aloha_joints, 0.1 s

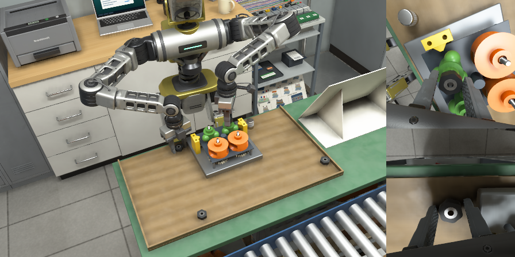R joints 92 45 -104 116 -94 78 -127, 382 -157 23, 0 0 -100, -32 95 0, 40. L joints 116 19 -111 99 -67 76 134, 415 40 134, 0 0 -100, 88 -48 0, 37. Torso joints 414. Base. Camera 1457 -288 1065, -74 14 -66, 26 96 -9
[2.019, 0.334, -1.935, 1.724, -1.174, 1.320, 2.334, 0.34, 1.612, 0.783, -1.816, 2.030, -1.642, 1.361, -2.212, 0.37, 0.414, 0.000, 0.000, 0.000]

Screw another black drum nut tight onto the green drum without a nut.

[2.019, 0.334, -1.934, 1.724, -1.174, 1.320, 2.336, 0.16, 1.612, 0.783, -1.816, 2.030, -1.642, 1.361, -2.212, 0.16, 0.414, 0.000, 0.000, 0.000]
